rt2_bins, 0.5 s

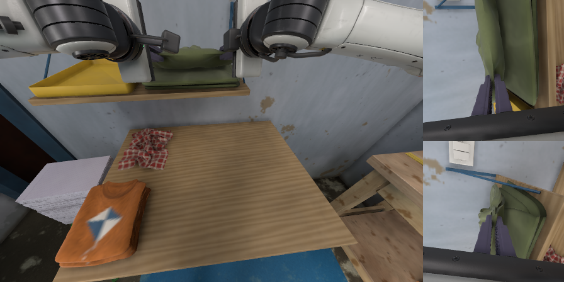R 614 -92 1287, 93 15 -32, -33 -1 -95, 8. L 608 95 1287, 94 -8 -32, -32 -1 -95, 7. Base. Head -6 43. Camera 153 -8 1378, 73 -7 -68, -10 -100 0

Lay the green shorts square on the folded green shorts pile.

0 115 127 109 127 132 128 245 115 128 109 127 132 128 247 128 128 128 128 128
